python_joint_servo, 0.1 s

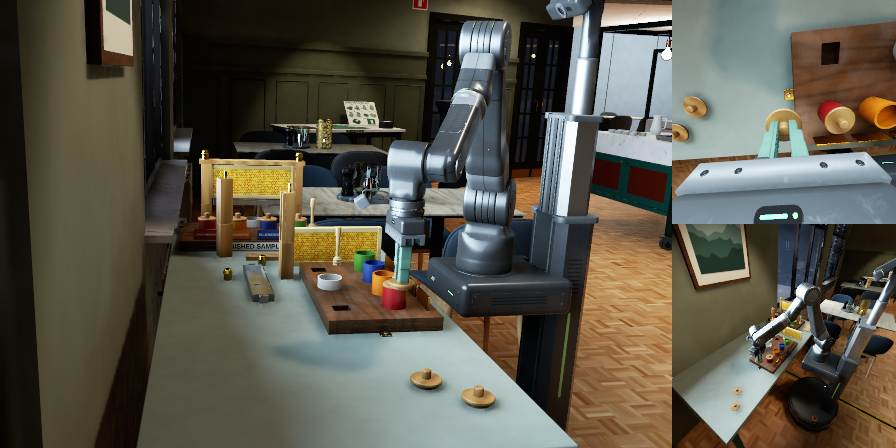R joints -54 37 84 0 59 55, 410 367 129, 0 0 -100, -2 -100 0, 14. Torso joints 448. Base. Camera 820 1559 503, -22 -95 -22, -98 21 4
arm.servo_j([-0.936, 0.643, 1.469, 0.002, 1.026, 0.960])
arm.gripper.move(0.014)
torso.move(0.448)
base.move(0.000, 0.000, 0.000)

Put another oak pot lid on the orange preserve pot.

arm.servo_j([-0.873, 0.541, 1.608, -0.002, 0.996, 0.898])
arm.gripper.move(0.007)
